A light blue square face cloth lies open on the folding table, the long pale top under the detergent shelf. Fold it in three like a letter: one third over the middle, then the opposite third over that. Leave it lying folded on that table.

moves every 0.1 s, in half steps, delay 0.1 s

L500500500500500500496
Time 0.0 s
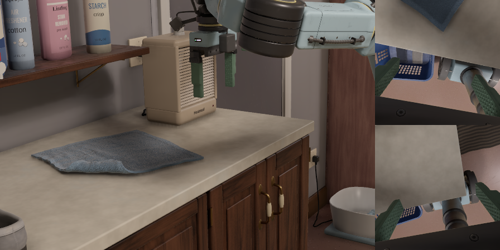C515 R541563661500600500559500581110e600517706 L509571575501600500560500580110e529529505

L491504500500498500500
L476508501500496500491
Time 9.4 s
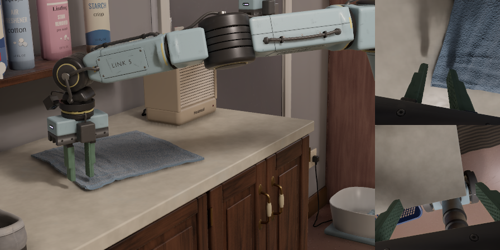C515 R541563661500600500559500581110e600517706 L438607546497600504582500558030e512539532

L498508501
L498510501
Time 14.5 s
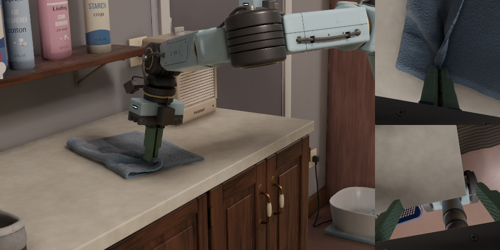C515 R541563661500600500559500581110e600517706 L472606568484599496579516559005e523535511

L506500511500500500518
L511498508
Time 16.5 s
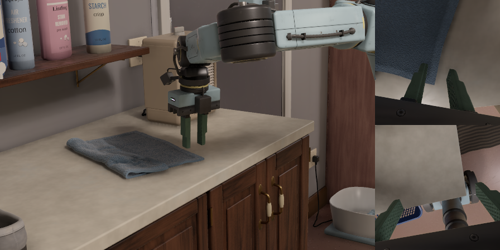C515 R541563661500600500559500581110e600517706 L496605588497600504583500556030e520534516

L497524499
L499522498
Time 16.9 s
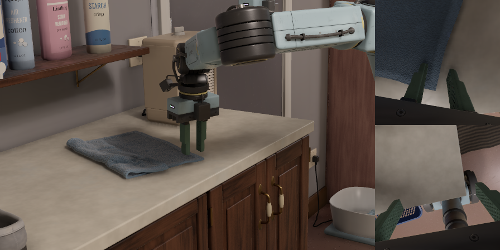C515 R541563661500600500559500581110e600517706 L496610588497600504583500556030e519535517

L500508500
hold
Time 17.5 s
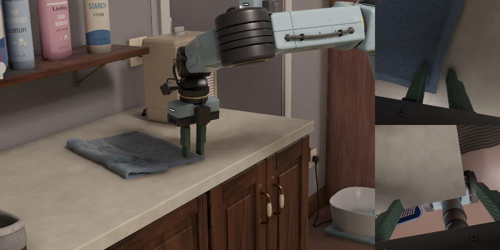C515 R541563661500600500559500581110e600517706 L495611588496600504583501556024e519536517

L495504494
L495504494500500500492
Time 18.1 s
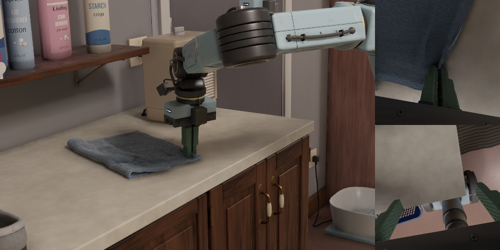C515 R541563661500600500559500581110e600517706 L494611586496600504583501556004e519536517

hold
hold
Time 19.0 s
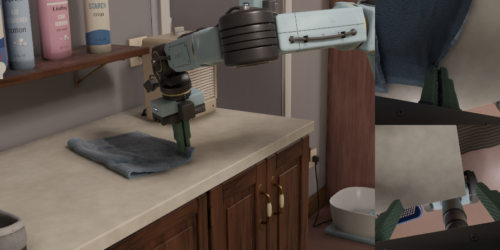C515 R541563661500600500559500581110e600517706 L490606585512598515585483549004e521536515

L423480481523524479500
L419484479522522482500
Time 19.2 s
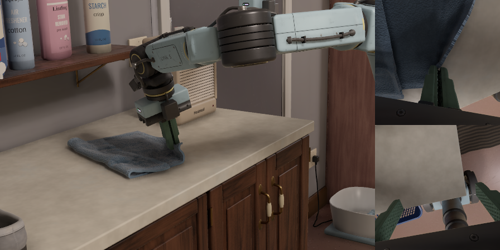C515 R541563661500600500559500581110e600517706 L483603584521595522587471540004e519536517

L426488475519518488500
L437492469512512494500
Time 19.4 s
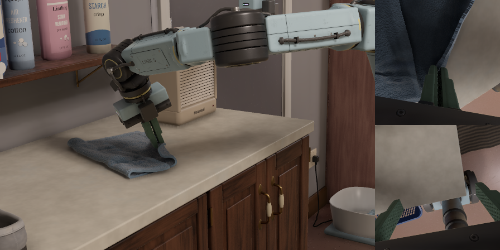C515 R541563661500600500559500581110e600517706 L475601582530591528588462530004e516537523

L451496440496498502500
L464500413483482511500e509488473
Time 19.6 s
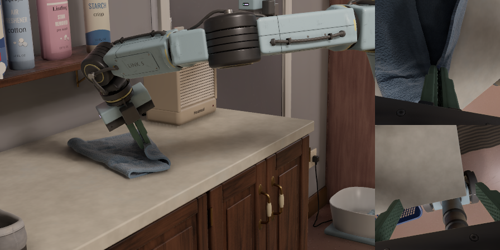C515 R541563661500600500559500581110e600517706 L468600578534589531588458523004e514538528

Re500500500 L476508414477474516500e521482453
L485514436477474516500
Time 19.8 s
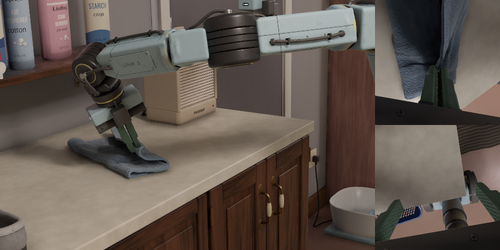C515 R541563661500600500559500581110e600517706 L464600570529591528587462531004e515537525

L492520468478476518500
L495516491481478519500
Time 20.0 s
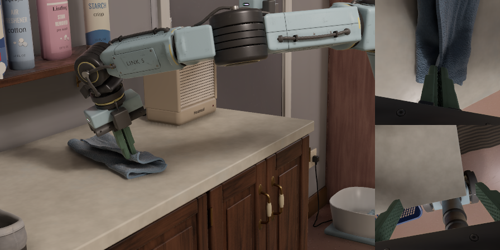C515 R541563661500600500559500581110e600517706 L462602562522595522586471542004e517536521

L499510498487486514500
hold
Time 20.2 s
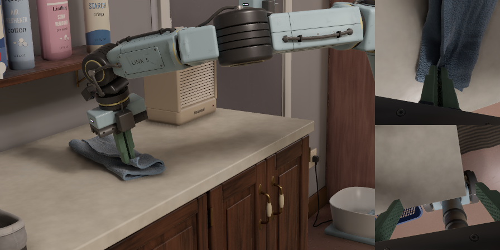C515 R541563661500600500559500581110e600517706 L462604561513598517584480551004e519536518

hold
hold
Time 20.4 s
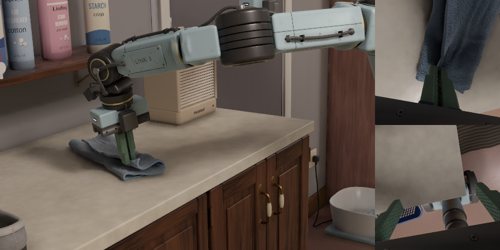C515 R541563661500600500559500581110e600517706 L462604561511598514583483553003e519536517

L509502500
L519504497
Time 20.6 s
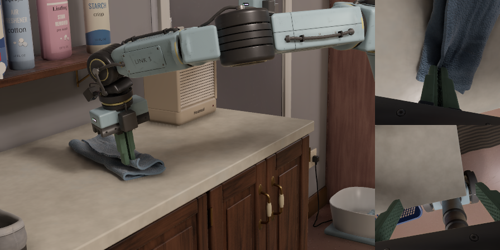C515 R541563661500600500559500581110e600517706 L462604561511598515583483553003e519536517

L514504497
L505502497
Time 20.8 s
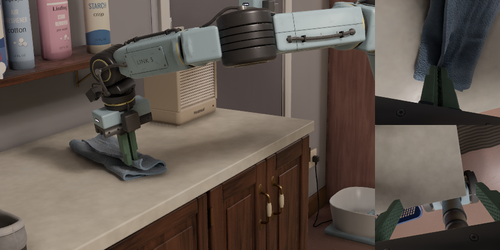C515 R541563661500600500559500581110e600517706 L464605561511598515583483553003e520536516

hold
L500500500
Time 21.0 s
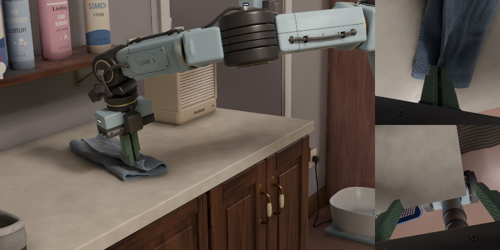C515 R541563661500600500559500581110e600517706 L464605560511598515583483553003e521536515

L499500498500500500511
L495500496
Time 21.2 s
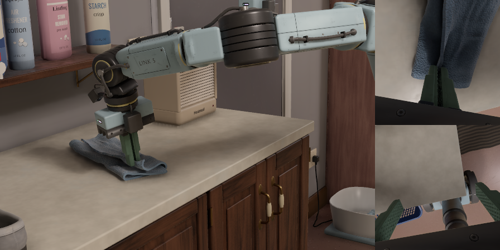C515 R541563661500600500559500581110e600517706 L464605560511598515583483553003e521536515

L492500493500500500527
L489498492
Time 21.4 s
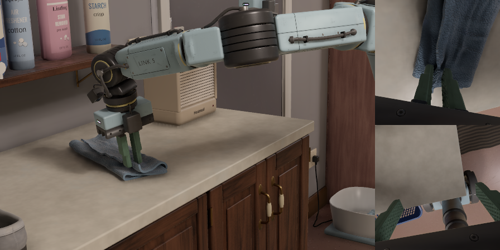C515 R541563661500600500559500581110e600517706 L464605560511598515583483553021e521536515

L489494492500500500514
L494476492498498501500
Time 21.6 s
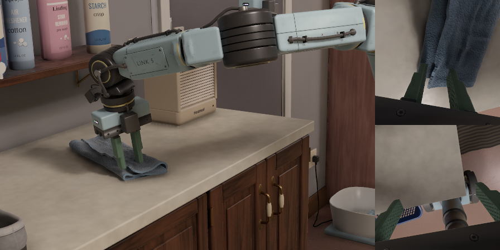C515 R541563661500600500559500581110e600517706 L463605559511598515583483553037e520536516

L502456490497498504520
L512434480492498511500
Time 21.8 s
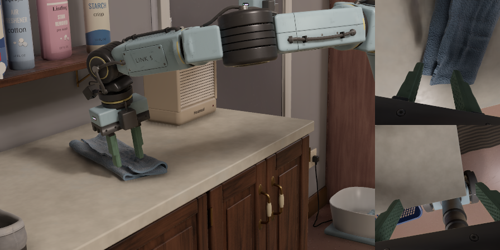C515 R541563661500600500559500581110e600517706 L462602558510598514583483554049e520536516

L523420466488498515520
L529420456488498515500
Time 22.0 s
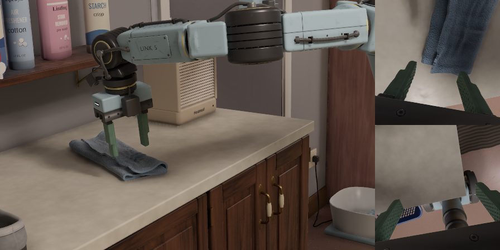C515 R541563661500600500559500581110e600517706 L464594556506599511583489555069e523534512

L530428453491498514504
L522452464495500507500
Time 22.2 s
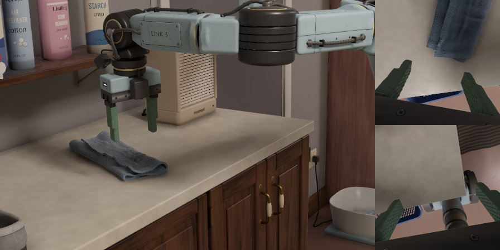C515 R541563661500600500559500581110e600517706 L467586551500600507583497556080e527534506

L514470475497500504500
L507488487498500501500
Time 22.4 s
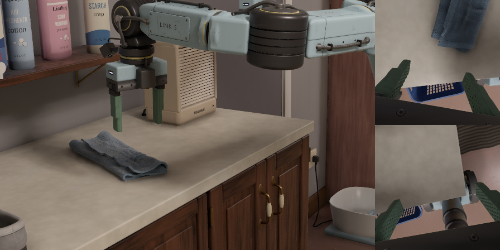C515 R541563661500600500559500581110e600517706 L469581547497600505583500556080e531534502

L503496496
hold
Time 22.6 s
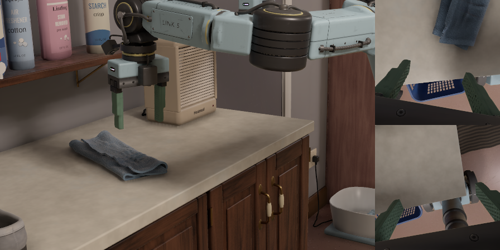C515 R541563661500600500559500581110e600517706 L470580546496600505583500556080e532534501

hold
hold
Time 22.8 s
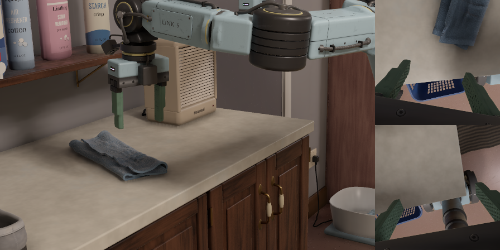C515 R541563661500600500559500581110e600517706 L470580546497600504583500556080e532534501

hold
hold
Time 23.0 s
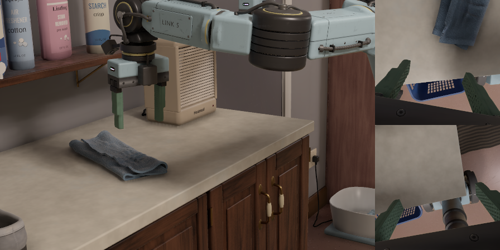C515 R541563661500600500559500581110e600517706 L470580546497600504583500556080e532534501

hold
hold
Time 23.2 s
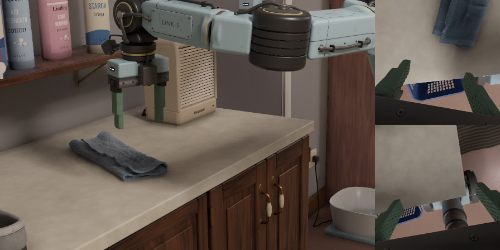C515 R541563661500600500559500581110e600517706 L470580546497600504583500556080e532534501

hold
hold
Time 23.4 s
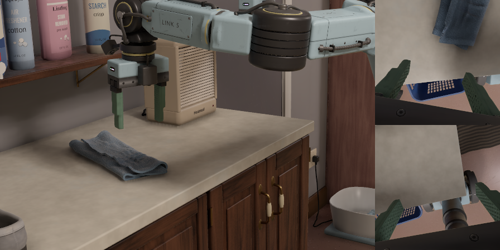C515 R541563661500600500559500581110e600517706 L470580546497600504583500556080e532534501

done
